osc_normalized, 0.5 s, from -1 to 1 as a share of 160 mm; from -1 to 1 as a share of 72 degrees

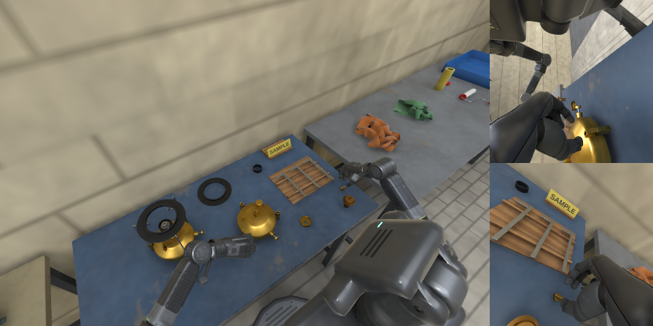R 359 -502 74, 0 1 -100, 98 -20 0, 22, tips 15 28 125, 24 65 126, 6 66 126, -10 40 66, -22 39 60. L 363 41 98, 43 -57 -70, 76 65 -6, 15, tips 15 -26 125, 15 -68 125, 7 -43 74, -10 -40 66, -22 -39 60. Base. Camera 39 205 939, 59 -33 -74, -54 -84 -5

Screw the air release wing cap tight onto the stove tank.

[-0.012, -0.019, -0.001, -0.007, 0.004, 0.001, 0.55, 0.000, 0.000, 0.000, 0.000, 0.000, 0.000, 0.000, 0.000, 0.000, 0.000, 0.000, 0.000, 0.000, 0.000, 0.000, 0.000, 0.000, 0.000, 0.000, 0.000, 0.000, 0.69, 0.000, 0.000, 0.000, 0.000, 0.000, 0.000, 0.000, 0.000, 0.000, 0.000, 0.000, 0.000, 0.000, 0.000, 0.000, 0.000, 0.000, 0.000]
